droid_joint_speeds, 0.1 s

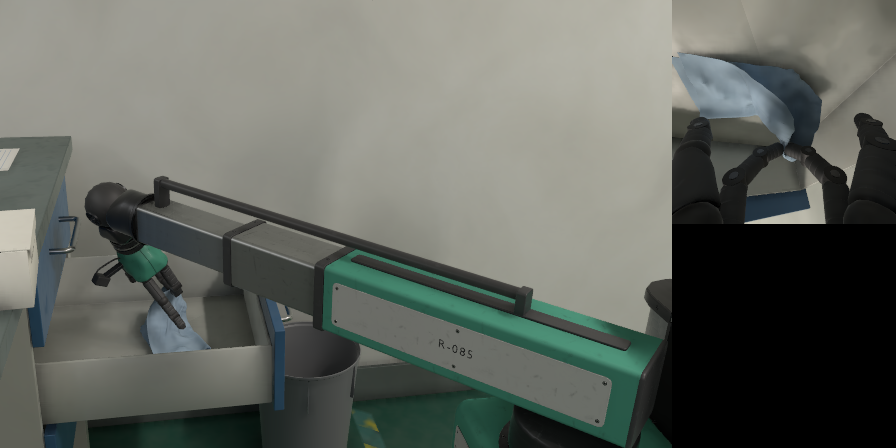R joints 45 145 170 -29 -88 15, 538 -650 500, -31 -37 -88, 54 -83 16, 126, tips 19 -88 140, 18 84 142, -18 8 144, -18 -8 144. Torso joints 385. Camera 459 675 1180, -17 -91 -38, -99 16 4

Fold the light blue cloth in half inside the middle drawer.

[0.00, 0.000, 0.000, 0.01, 0.00, 0.00, 0.00, 0.000, 0.000, 0.000, 0.000, 0.000, 0.000, 0.000, 0.000, 0.000, 0.000, 0.000, 0.000, -0.023]
